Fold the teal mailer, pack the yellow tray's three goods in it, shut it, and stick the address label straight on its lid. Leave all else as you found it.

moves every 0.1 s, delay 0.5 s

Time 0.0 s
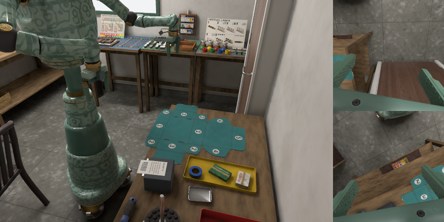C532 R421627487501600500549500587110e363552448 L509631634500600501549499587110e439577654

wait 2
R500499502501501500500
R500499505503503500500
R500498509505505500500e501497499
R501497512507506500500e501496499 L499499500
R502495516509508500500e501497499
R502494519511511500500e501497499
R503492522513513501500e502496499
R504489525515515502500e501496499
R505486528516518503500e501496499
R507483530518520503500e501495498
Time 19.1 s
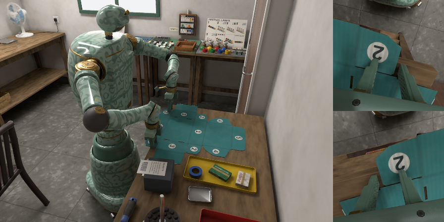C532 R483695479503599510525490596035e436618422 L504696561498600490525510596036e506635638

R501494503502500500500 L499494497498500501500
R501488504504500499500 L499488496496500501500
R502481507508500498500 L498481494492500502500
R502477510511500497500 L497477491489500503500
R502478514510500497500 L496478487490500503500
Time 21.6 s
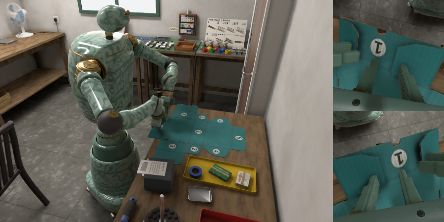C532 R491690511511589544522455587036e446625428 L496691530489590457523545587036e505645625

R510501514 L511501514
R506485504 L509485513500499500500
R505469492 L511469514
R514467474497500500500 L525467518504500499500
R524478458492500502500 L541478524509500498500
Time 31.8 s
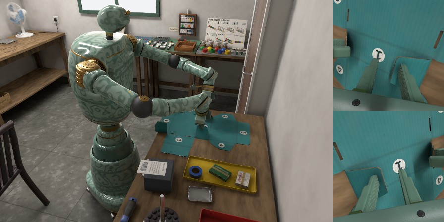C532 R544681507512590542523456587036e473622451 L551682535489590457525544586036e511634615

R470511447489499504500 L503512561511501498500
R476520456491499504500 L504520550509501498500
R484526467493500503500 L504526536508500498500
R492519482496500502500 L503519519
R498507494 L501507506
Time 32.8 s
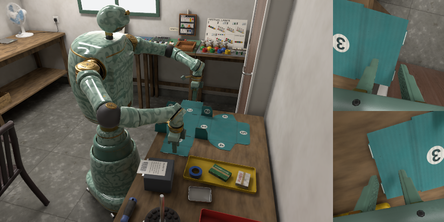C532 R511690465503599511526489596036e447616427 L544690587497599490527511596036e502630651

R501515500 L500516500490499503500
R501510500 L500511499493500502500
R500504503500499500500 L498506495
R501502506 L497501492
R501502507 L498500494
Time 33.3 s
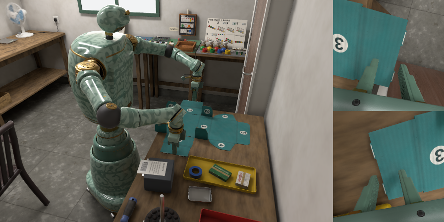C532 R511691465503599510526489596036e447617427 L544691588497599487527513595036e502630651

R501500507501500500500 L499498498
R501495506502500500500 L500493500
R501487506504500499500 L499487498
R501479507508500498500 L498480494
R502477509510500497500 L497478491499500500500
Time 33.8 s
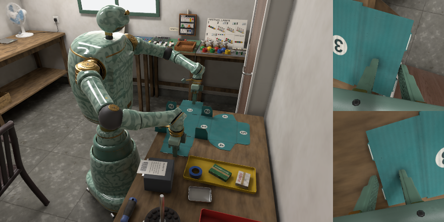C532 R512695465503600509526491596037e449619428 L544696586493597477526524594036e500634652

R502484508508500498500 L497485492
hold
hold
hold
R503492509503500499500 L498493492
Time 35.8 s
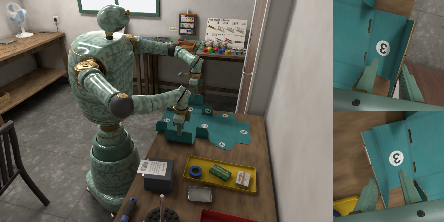C532 R517676482503599513524487596036e457610433 L540677570496599487527514595036e508624642

R526498513498462495500 L485506457498538495500
R525500518498462495500 L485509457498538495500
R524502522499462495500 L486512458498538495500
R523503524499462496500 L486513459498538494500e496519462
R522503525498462496500 L486513459498539494500
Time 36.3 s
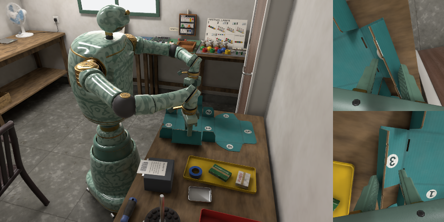C532 R527672477502599513473488596036e462611436 L535673558497599487572512569036e511625633

R520503523498465495500 L486512461498536494500
R513502514499478496500 L487507473498527497500
R503500504500492498500 L485502482497523500500
hold
hold
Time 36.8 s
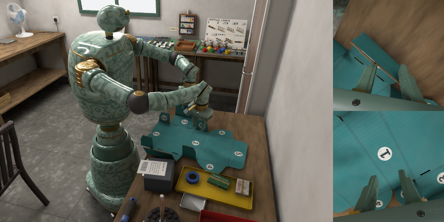C532 R540672486502599511417495556036e473616450 L528678536496599487599505509037e512632613

L487502488494519502500
hold
R499499497
R499499495
R498499495
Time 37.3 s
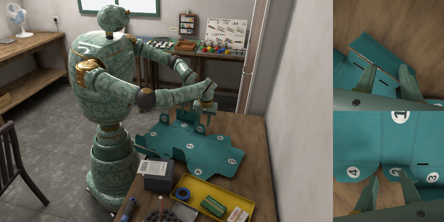C532 R546673493503599510403500525036e478618458 L527681529500600492600499490037e511633603

hold
hold
hold
R499477497 L486503487494506504500
R497455494500502500500 L486503488495494505500
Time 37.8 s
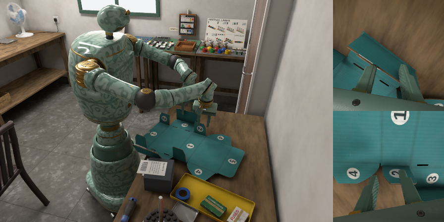C532 R546673493503599510403500526036e478618457 L528681529501600492599499489037e511632602

R489449482501509499500 L488503489495486505500
R479458470501517499500e478473466 L494501494496485503500
R472470459501524499500e467478457 L497501498498484503500
R467479453502529498500 L498501500499479503500
R464484449502531498500 L500502501500476503500
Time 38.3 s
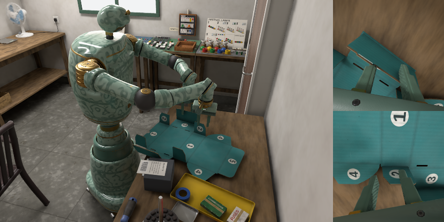C532 R545670492503599510403500526036e477616457 L527681528500600493600499492038e511632602

R464484448502531499500 L500501501501474503500
R464484449502531499500 L500502501502473503500
R464483448502531499500 L500503501503474503500
R464484448502530499500 L500507501502479502500e499503497
R464484447502531499500 L500510501501484501500
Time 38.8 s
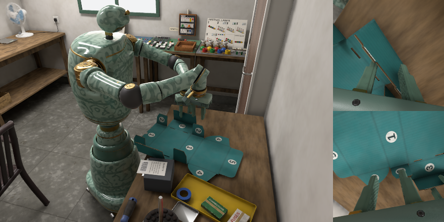C532 R535650475509599510417502556036e464604439 L524682525498600491594504533036e511631601

R464484448502531498500 L500508501501491501500
R464483448502531498500
R464484447502531499500
R465484448502531499500
R465484448501530499500
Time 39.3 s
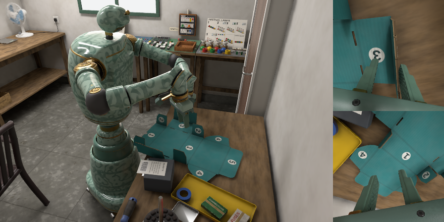C532 R516641448518598507459501591036e439600422 L525684526497600494570506572036e512630600

R466485451501528499500
R478490469501518499500
R492496488
hold
L500500500
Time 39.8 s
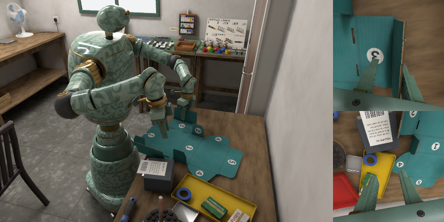C532 R498633421523597499515497599036e416600417 L525686526497600494564506577036e511631600

hold
hold
R500500502
R500500503
R500500503500501500500
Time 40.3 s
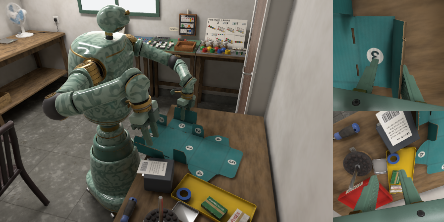C532 R489628407524597495540495591036e408601417 L525686526497600494564506577036e511631600

hold
hold
hold
R513505515499490501500 L498500500500498500464
R527511529499481501500 L496500500500497500500
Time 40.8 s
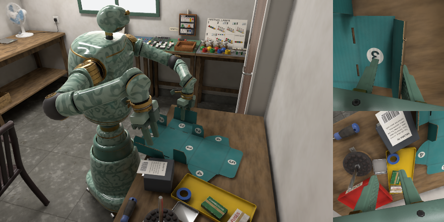C532 R489629407524597495540495592036e408601416 L525686526497600494564506577036e511631600

R534514536499477501500 L495501501500496500500
R533514536499477501500 L495500500500497500500
R532514536498478501500e531496504 L495500500500499500500
R532514536498478501500 L497500500
R532514536499477501500 L500500503
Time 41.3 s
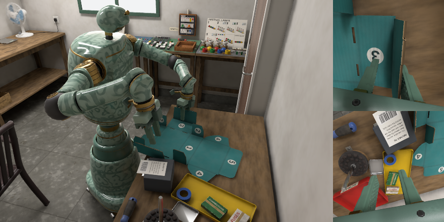C532 R492630412523597496532496595036e410600416 L524686526497600494562506578019e511631600

R532514535499477502500 L503500506499502500500
R532514535499478501500 L506501513499501500500
R532514536499478501500 L510502520500500500500
R530514536499478501500 L514503527500499500500
R528515536499478501500 L516504531500499500500
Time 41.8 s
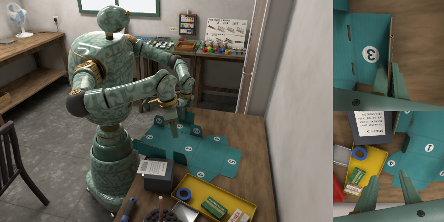C532 R510638431521598502491500600036e427599418 L523686526497600495557506582006e512631600

R526515536499478500500 L518504535500497500500
R525516536499478500500 L520504538500495500500
R522517535498479501500 L521505539500494500500
R519518535498480501500 L520505537501493500500
R516518536499480501500 L518504533501493500500
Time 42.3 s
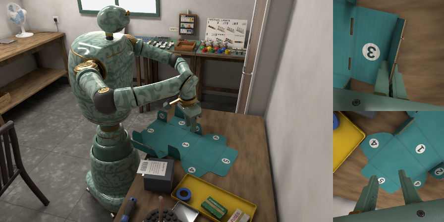C532 R527646450515599508452501588036e447601426 L528687536497600494555507583002e512631608

R515519536499480501500 L515506530501494500500
R514519536499481501500 L513506525501495500500
R514519536499481501500 L510507519502496499500
R514520535499481501500 L506507513502497499500
R514518533499482500500 L504507509502498499500
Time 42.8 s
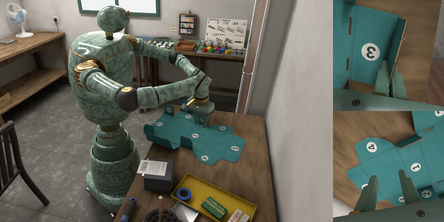C532 R539656469509599510422501562036e464606438 L538689555496600493547508588002e512632623

R509512522499488500500
hold
hold
hold
hold
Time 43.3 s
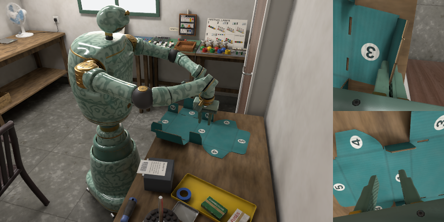C532 R546666487503599510405500531036e476613454 L543689564496600492540509591002e510631631

hold
R501499500
R502499500
hold
R501500501
R501500501
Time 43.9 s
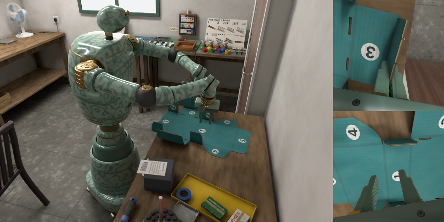C532 R548668491503599510403500524036e479615459 L544689564497600492540509591002e510631632

hold
L500507504502498500500
L499507508502496500500
L497507513502493499500
L495507516502491500500
L495507516502491500500
L496507514502493500500
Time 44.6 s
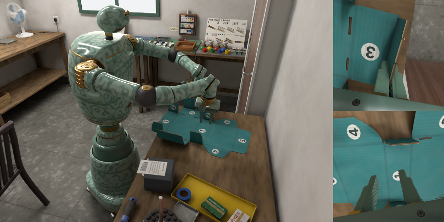C532 R548668491503599510403500524036e479614459 L544689564497600492540508591002e510631632

L497506509502496500500
L498506506
hold
hold
L499506502502500500540
